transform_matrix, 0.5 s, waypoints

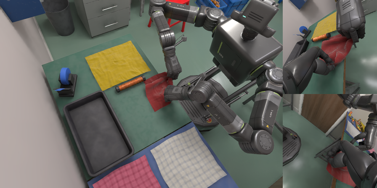R 424 -81 808, 0 0 -100, -1 100 0, 0, tips 16 46 122, 24 49 125, 6 55 128, -10 43 56, -22 42 51. L 524 41 829, 0 0 -100, -55 84 0, 0, tips 18 -36 125, 21 -50 126, 7 -45 124, -10 -43 56, -22 -42 51. Base. Camera 892 291 1644, -27 -37 -89, -87 48 7
right matrix: -1.000 -0.008 0.004 0.424 -0.008 1.000 -0.001 -0.081 -0.004 -0.001 -1.000 0.808; gripper: 0.000; thumb: 0.016 0.046 0.122; index: 0.024 0.049 0.125; middle: 0.006 0.055 0.128; ring: -0.010 0.043 0.056; little: -0.022 0.042 0.051
left matrix: -0.836 -0.549 0.000 0.524 -0.549 0.836 0.002 0.041 -0.001 0.002 -1.000 0.829; gripper: 0.000; thumb: 0.018 -0.036 0.125; index: 0.021 -0.050 0.126; middle: 0.007 -0.045 0.124; ring: -0.010 -0.043 0.056; little: -0.022 -0.042 0.051
base: 0.000 0.000 0.000

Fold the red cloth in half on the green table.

right matrix: -1.000 -0.010 -0.001 0.414 -0.010 1.000 0.000 -0.080 0.001 0.000 -1.000 0.807; thumb: 0.019 0.069 0.110; index: 0.019 0.033 0.118; middle: 0.005 0.037 0.117; little: -0.021 0.042 0.051
left matrix: -0.836 -0.549 0.000 0.519 -0.548 0.836 0.003 0.040 -0.002 0.002 -1.000 0.829; thumb: 0.018 -0.058 0.116; index: 0.020 -0.037 0.120; middle: 0.005 -0.038 0.120; little: -0.021 -0.042 0.051
